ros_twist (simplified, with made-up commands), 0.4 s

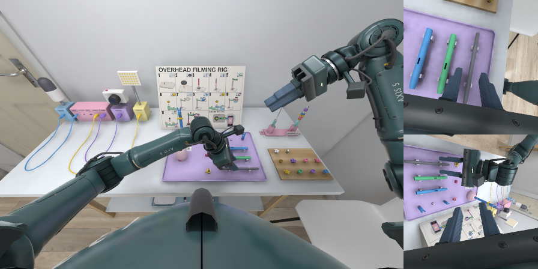R 434 -198 280, 0 71 -70, -34 66 67, 30. L 383 -118 59, 1 -57 -82, -100 0 -1, 30. Base. Head 0 46. Camera 110 0 492, 70 0 -72, 0 -100 0

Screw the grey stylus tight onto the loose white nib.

right_twist: {linear: {x: 0.000, y: 0.000, z: 0.000}, angular: {x: 0.00, y: 0.00, z: 0.00}}
right_gripper: {position: 0.030}
left_twist: {linear: {x: -0.004, y: -0.035, z: -0.072}, angular: {x: 0.00, y: -0.01, z: 0.01}}
left_gripper: {position: 0.030}
cmd_vel: {linear: {x: 0.000, y: 0.000}, angular: {z: 0.000}}
head: {pan: 0.00, tilt: 0.00}
